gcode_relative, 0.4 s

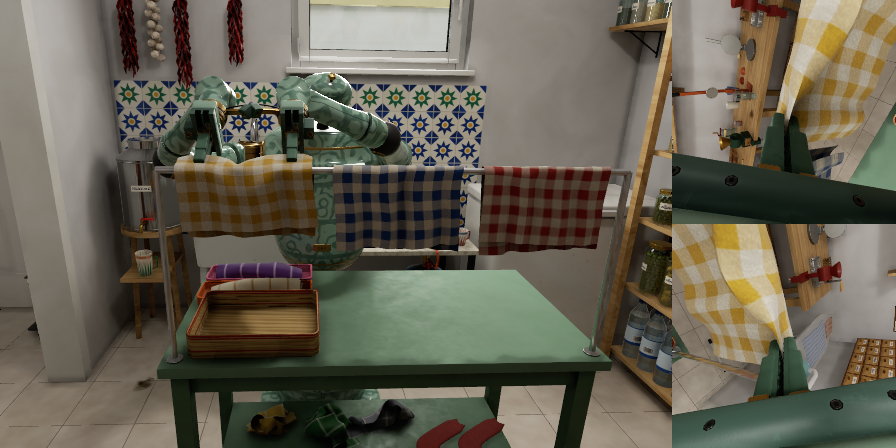R 676 -250 435, 84 -1 -54, 54 0 84, 2. L 673 -70 438, 85 1 -53, -53 0 -85, 3. Base. Camera 1602 -26 596, -95 5 -30, 4 100 2

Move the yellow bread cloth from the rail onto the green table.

T1 G91 G1 X-1.8 Y-0.1 Z2.4 A0.0 B-0.2 C0.0 S3.9
T2 G91 G1 X-1.5 Y-0.2 Z2.6 A0.0 B0.0 C0.0 S4.7
